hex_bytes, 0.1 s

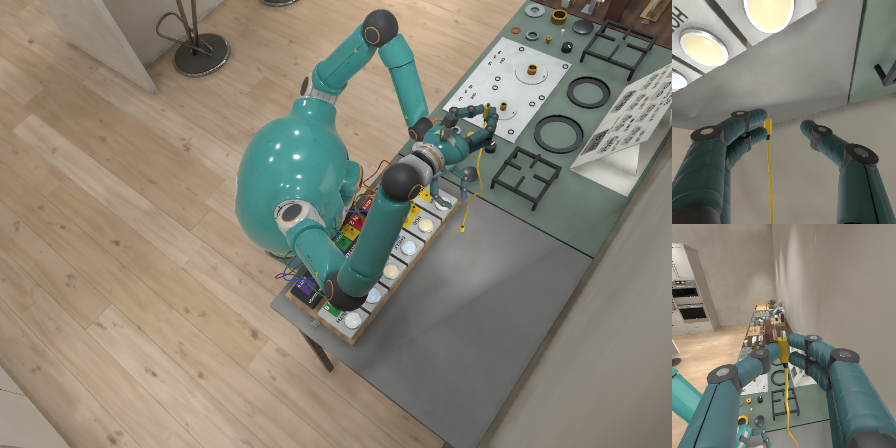R 184 809 666, 73 9 68, 68 -2 -73, 6, tips 0 -12 145, 12 12 147, -12 12 146. L 178 1334 788, 39 70 -59, 90 -16 41, 36, tips 0 27 146, 12 -26 147, -12 -26 147. Base. Camera 1475, -12 87 48, 99 13 0

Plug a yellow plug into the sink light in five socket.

800800800800800800FFF8008008008008008008008008007CB7BE85E81D79A7CDB5B800800800800800800800800800800800800
